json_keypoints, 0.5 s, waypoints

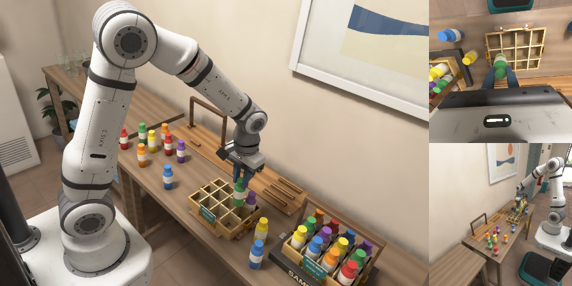R 463 -127 172, 1 1 -100, -1 100 1, 24. Base. Camera -86 -542 793, 58 57 -58, 73 -69 6
{"arm": {"points": [462.4, -127.7, 292.1, 463.4, -149.0, 172.0, 462.8, -105.1, 172.2]}, "base": [0.0, 0.0, 0.000]}

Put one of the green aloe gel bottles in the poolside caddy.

{"arm": {"points": [462.5, -142.1, 283.1, 463.0, -161.7, 163.2, 462.4, -123.7, 163.0]}}
